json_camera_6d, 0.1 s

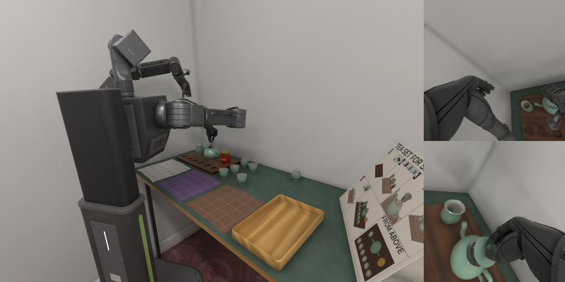R -7 -3 1303, 6 96 26, 41 -26 87, 7, tips 13 28 105, 20 47 106, 5 49 105, -9 36 47, -18 35 43. L -159 -285 1225, 6 96 27, -30 27 -91, 81, tips 13 10 103, 18 -89 104, 3 -90 105, -11 -90 102, -24 -88 86. Base. Camera 483, -6 -96 -27
{"right": {"position": [-0.007, -0.003, 1.303], "rotation": [-0.909, -0.056, 0.413, 0.413, -0.261, 0.872], "gripper": 0.007, "thumb": [0.013, 0.028, 0.105], "index": [0.020, 0.047, 0.106], "middle": [0.005, 0.049, 0.105], "ring": [-0.009, 0.036, 0.047], "little": [-0.018, 0.035, 0.043]}, "left": {"position": [-0.159, -0.285, 1.225], "rotation": [0.952, 0.026, -0.306, -0.301, 0.271, -0.914], "gripper": 0.081, "thumb": [0.013, 0.010, 0.103], "index": [0.018, -0.089, 0.104], "middle": [0.003, -0.090, 0.105], "ring": [-0.011, -0.090, 0.102], "little": [-0.024, -0.088, 0.086]}, "base": [0.000, 0.000, 0.000]}

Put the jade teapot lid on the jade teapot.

{"right": {"position": [-0.011, -0.004, 1.309], "rotation": [-0.911, -0.055, 0.408, 0.407, -0.271, 0.872], "gripper": 0.000, "thumb": [0.014, 0.040, 0.101], "index": [0.018, 0.039, 0.103], "middle": [0.005, 0.044, 0.103], "ring": [-0.009, 0.036, 0.047], "little": [-0.017, 0.034, 0.043]}, "left": {"position": [-0.159, -0.285, 1.225], "rotation": [0.952, 0.026, -0.306, -0.301, 0.273, -0.914], "gripper": 0.081, "thumb": [0.013, 0.010, 0.103], "index": [0.018, -0.089, 0.104], "middle": [0.003, -0.090, 0.105], "ring": [-0.011, -0.090, 0.102], "little": [-0.024, -0.088, 0.086]}, "base": [0.000, 0.000, 0.000]}
